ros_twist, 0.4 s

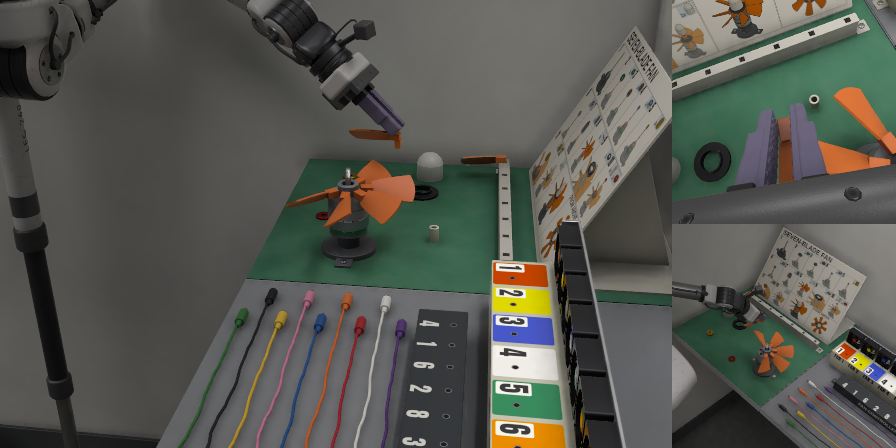R 781 115 992, 72 -12 -68, -15 -99 1, 11. Base. Camera 909 -1207 1437, -15 90 -42, 99 16 -1

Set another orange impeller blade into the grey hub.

twist: {linear: {x: -0.149, y: -0.145, z: 0.035}, angular: {x: 0.00, y: 0.05, z: -0.13}}
gripper: {position: 0.000}
cmd_vel: {linear: {x: 0.000, y: 0.000}, angular: {z: 0.000}}
